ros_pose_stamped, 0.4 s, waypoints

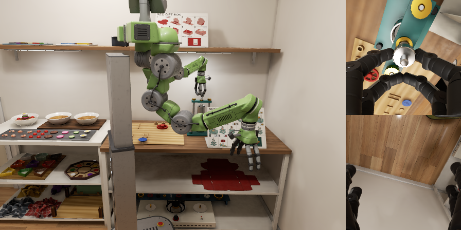R 378 -423 1014, 0 0 -100, 0 100 0, 126, tips 18 -74 147, 18 74 147, -18 74 147, -18 -74 147. L 565 470 1107, -1 0 -100, 6 -100 0, 24, tips 19 21 146, 18 -19 146, -18 -5 141, -18 6 141. Base. Camera -233 -1230 1522, 31 90 -30, 95 -32 1
right_pose: {position: {x: 0.3785, y: -0.4226, z: 1.0143}, orientation: {x: 0.000, y: -1.000, z: 0.000, w: 0.001}}
right_gripper: {position: 0.1261}
right_thumb: {thumb_x: 0.0184, thumb_y: -0.0738, thumb_z: 0.1467}
right_index: {index_x: 0.0184, index_y: 0.0737, index_z: 0.1467}
right_middle: {middle_x: -0.0184, middle_y: 0.0737, middle_z: 0.1467}
right_ring: {ring_x: -0.0184, ring_y: -0.0737, ring_z: 0.1467}
left_pose: {position: {x: 0.5645, y: 0.4701, z: 1.1072}, orientation: {x: -1.000, y: -0.030, z: 0.007, w: 0.001}}
left_gripper: {position: 0.0241}
left_thumb: {thumb_x: 0.0189, thumb_y: 0.0207, thumb_z: 0.1463}
left_index: {index_x: 0.0184, index_y: -0.0194, index_z: 0.1462}
left_middle: {middle_x: -0.0184, middle_y: -0.0054, middle_z: 0.1413}
left_ring: {ring_x: -0.0184, ring_y: 0.0057, ring_z: 0.1410}
base: {forward: 0.0000, left: 0.0000, turn_left: 0.000}

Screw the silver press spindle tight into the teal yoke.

left_pose: {position: {x: 0.5673, y: 0.4628, z: 1.1079}, orientation: {x: -0.972, y: -0.233, z: 0.005, w: 0.004}}
left_gripper: {position: 0.0297}
left_thumb: {thumb_x: 0.0189, thumb_y: 0.0228, thumb_z: 0.1465}
left_index: {index_x: 0.0184, index_y: -0.0231, index_z: 0.1465}
left_middle: {middle_x: -0.0184, middle_y: -0.0088, middle_z: 0.1416}
left_ring: {ring_x: -0.0184, ring_y: 0.0084, ring_z: 0.1413}
base: {forward: 0.0000, left: -0.0001, turn_left: 0.000}
